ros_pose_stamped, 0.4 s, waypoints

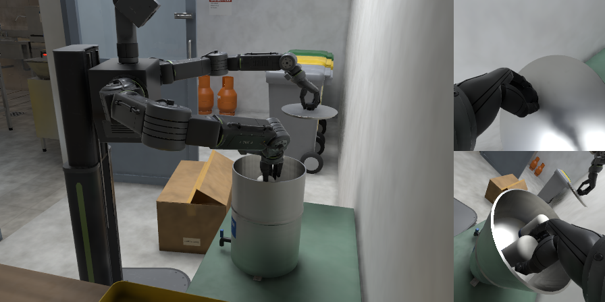R 478 -229 291, 0 0 -100, 14 99 0, 55, tips 12 6 104, 17 73 105, 4 73 105, -11 74 102, -23 75 92. L 705 287 387, 0 0 -100, -97 26 0, 18, tips 13 -24 104, 18 -55 105, 3 -53 105, -10 -48 102, -23 -50 92. Base. Camera 346 -1242 772, 2 94 -35, 100 -1 1
right_pose: {position: {x: 0.4784, y: -0.2289, z: 0.2912}, orientation: {x: -0.072, y: -0.997, z: 0.002, w: 0.001}}
right_gripper: {position: 0.0548}
right_thumb: {thumb_x: 0.0123, thumb_y: 0.0055, thumb_z: 0.1043}
right_index: {index_x: 0.0175, index_y: 0.0731, index_z: 0.1052}
right_middle: {middle_x: 0.0037, middle_y: 0.0727, middle_z: 0.1054}
right_ring: {ring_x: -0.0110, ring_y: 0.0738, ring_z: 0.1018}
right_little: {little_x: -0.0231, little_y: 0.0755, little_z: 0.0916}
left_pose: {position: {x: 0.7054, y: 0.2872, z: 0.3868}, orientation: {x: 0.608, y: -0.794, z: 0.002, w: 0.001}}
left_gripper: {position: 0.0176}
left_thumb: {thumb_x: 0.0128, thumb_y: -0.0236, thumb_z: 0.1040}
left_index: {index_x: 0.0185, index_y: -0.0549, index_z: 0.1052}
left_middle: {middle_x: 0.0035, middle_y: -0.0528, middle_z: 0.1046}
left_ring: {ring_x: -0.0104, ring_y: -0.0482, ring_z: 0.1023}
left_little: {little_x: -0.0233, little_y: -0.0495, little_z: 0.0918}
base: {forward: 0.0000, left: 0.0000, turn_left: 0.000}

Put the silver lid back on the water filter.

right_pose: {position: {x: 0.4789, y: -0.2292, z: 0.2911}, orientation: {x: -0.096, y: -0.995, z: 0.002, w: 0.002}}
right_gripper: {position: 0.0310}
right_thumb: {thumb_x: 0.0143, thumb_y: 0.0307, thumb_z: 0.1014}
right_index: {index_x: 0.0177, index_y: 0.0592, index_z: 0.1043}
right_middle: {middle_x: 0.0037, middle_y: 0.0647, middle_z: 0.1045}
right_ring: {ring_x: -0.0110, ring_y: 0.0660, ring_z: 0.1018}
right_little: {little_x: -0.0229, little_y: 0.0681, little_z: 0.0919}
left_pose: {position: {x: 0.7049, y: 0.2873, z: 0.3883}, orientation: {x: 0.606, y: -0.795, z: 0.000, w: 0.001}}
left_gripper: {position: 0.0027}
left_thumb: {thumb_x: 0.0147, thumb_y: -0.0400, thumb_z: 0.0990}
left_index: {index_x: 0.0173, index_y: -0.0428, index_z: 0.1013}
left_middle: {middle_x: 0.0037, middle_y: -0.0491, middle_z: 0.1030}
left_ring: {ring_x: -0.0104, ring_y: -0.0491, ring_z: 0.1023}
left_little: {little_x: -0.0233, little_y: -0.0511, little_z: 0.0918}
base: {forward: 0.0000, left: -0.0001, turn_left: -0.001}
